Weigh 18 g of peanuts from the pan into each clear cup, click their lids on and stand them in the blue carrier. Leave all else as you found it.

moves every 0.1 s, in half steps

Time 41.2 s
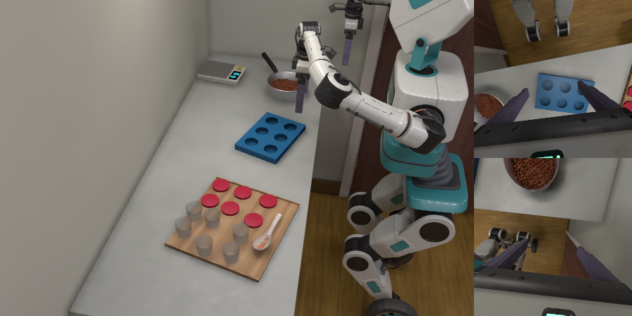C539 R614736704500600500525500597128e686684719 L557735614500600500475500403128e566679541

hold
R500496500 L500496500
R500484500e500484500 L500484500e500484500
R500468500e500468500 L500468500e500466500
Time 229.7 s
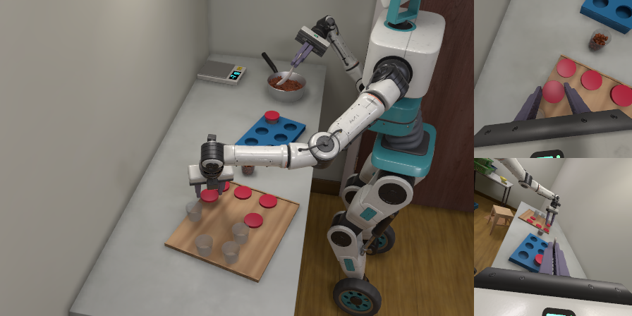C539 R553719656446524419419460543003e637756685 L477763528493591541598500517058e556706507

L517432516502510499500
L529446529502520499500
L541468540500528500500
L549490546500534500500e512508490
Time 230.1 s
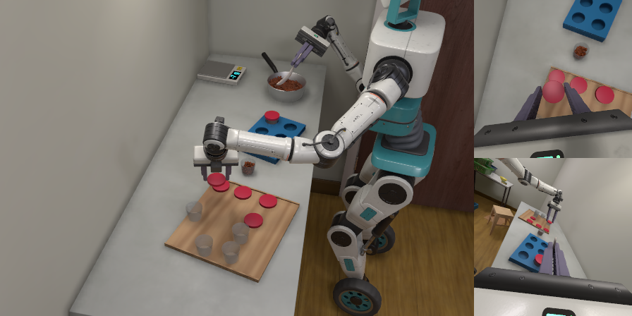C539 R553719656446524419419460543003e637756685 L483754533498591542600500504058e558703504

L553500547502536499500
L552500549502536499500
L551498547502534499500
L551500546499534498500
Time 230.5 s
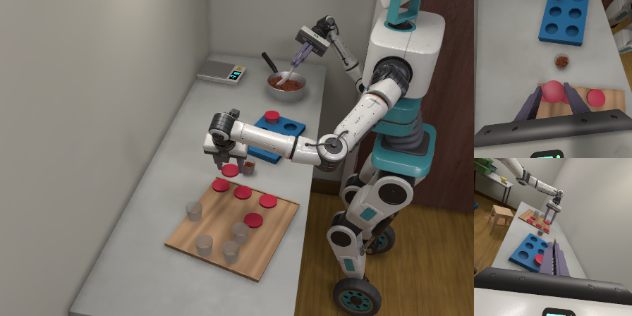C539 R553719656446524419419460543003e637757685 L495753545511591541597500474058e561704502

L548502542499532498500
L540502538502528499500
L525508522502518499500
L511514509
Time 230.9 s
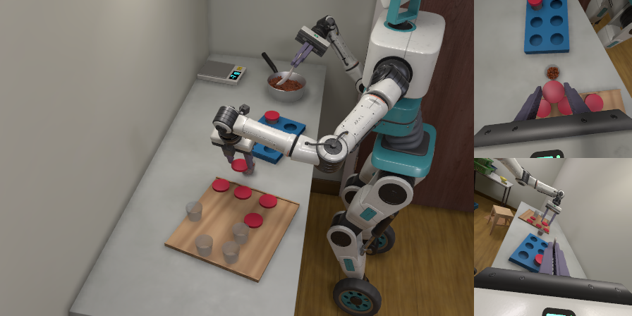C539 R553719656446524419419460543003e637757685 L502754552517591539591500458058e561705502

hold
L501504502
L500500500
hold
L500500500500502500500
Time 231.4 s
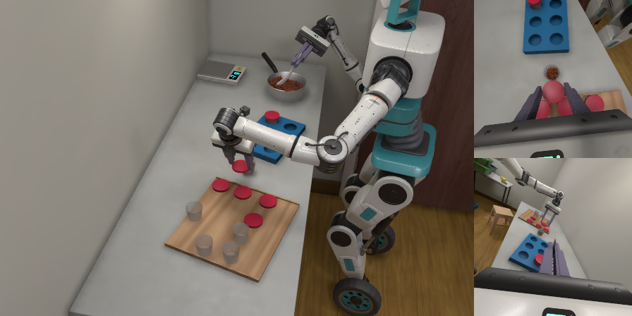C539 R553719656446524419419460543003e637757685 L503756552518590539591500458058e561706502

L502500508
L507502517
L515504531
L521506544
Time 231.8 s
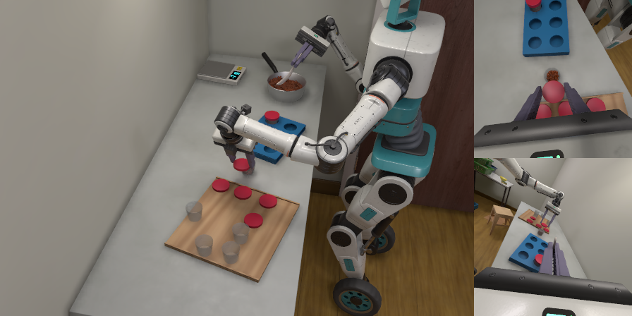C539 R553719656446524419419460543003e637757685 L505756556518591538590500457058e561706502

L525510551
L523514552
L516522533
L506528513
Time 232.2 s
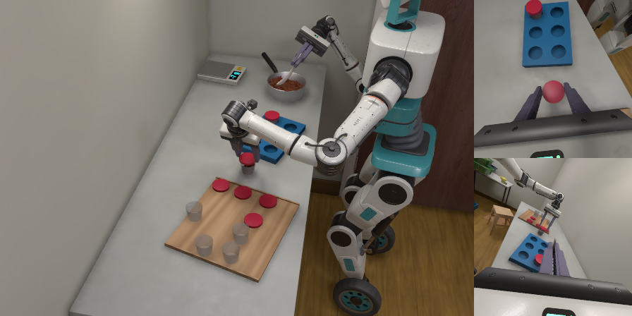C539 R553719656446524419419460543003e637757685 L509759566518591538590500457058e562709503

L501524502
L500516500
L500508500
hold
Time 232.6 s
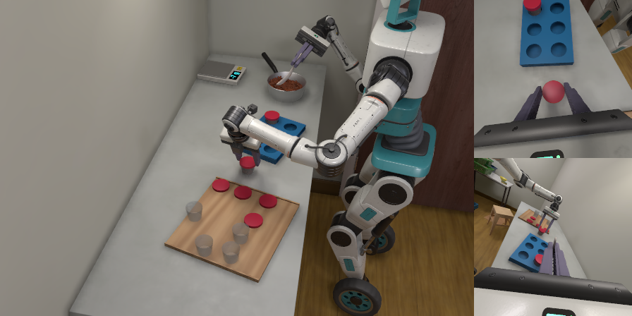C539 R553719656446524419419460543003e637757685 L509763566518590539590500457058e562710503

hold
L499502498500500500508
hold
hold
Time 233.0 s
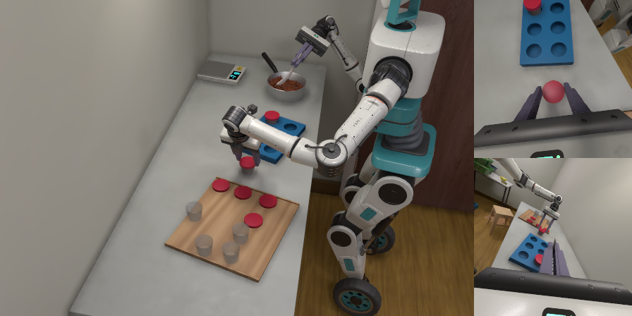C539 R553719656446524419419460543003e637757685 L509763566518590539590500457058e562710503

hold
hold
hold
L501498502
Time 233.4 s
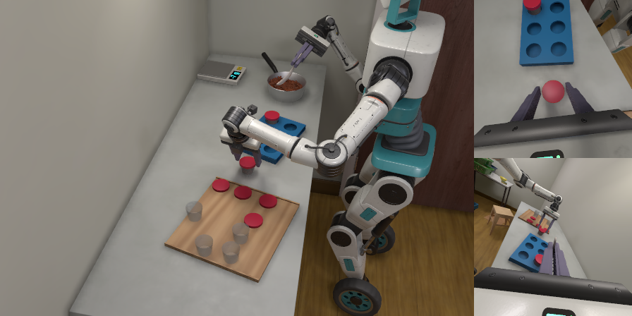C539 R553719656446524419419460543003e637757685 L509764566518590539590500457066e562710503

L501496502500502500500
L501492502500506500500
L502486501500510500500
L502484501498510501500
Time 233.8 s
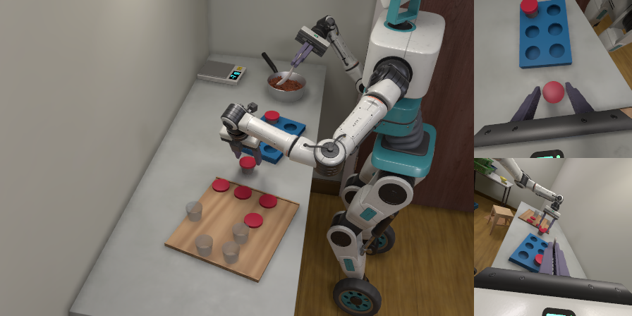C539 R553719656446524419419460543003e637757685 L510762566520590538588500453066e561710504

L502488501498508501500
L501494502
L501498502500502500500
hold
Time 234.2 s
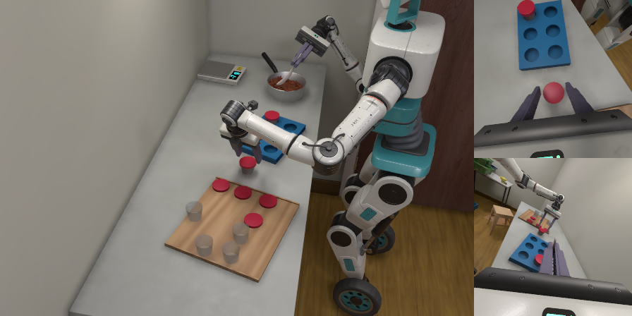C539 R553719656446524419419460543003e637757685 L510760566521591536586500450066e560710505

hold
L500500500500500500467
hold
hold
hold
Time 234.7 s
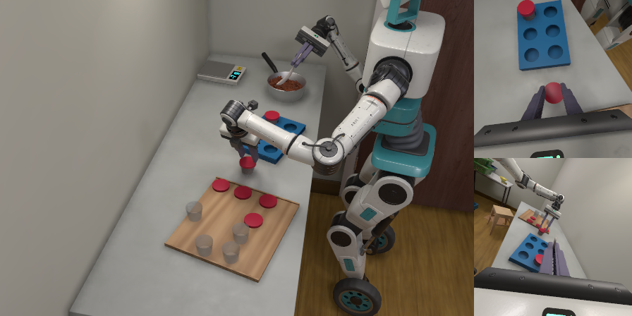C539 R553719656446524419419460543003e637757685 L510760566521591536586500450040e560710505

hold
hold
L500502500
L500506500
L500512500
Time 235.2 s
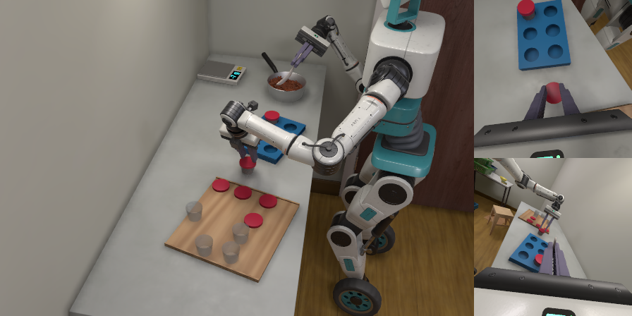C539 R553719656446524419419460543003e637757685 L510761567521591536586500450033e560710505

L500518500
L500520500
L500524500
hold
L501516498
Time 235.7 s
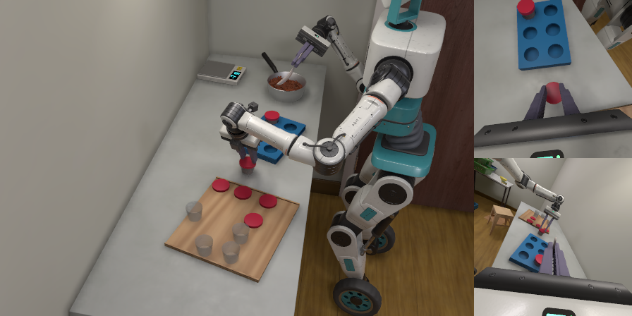C539 R554719656446524419419460543003e637757685 L510762567521591537587501450033e560710505

L501506498
L502498499
L502492499
L500492500
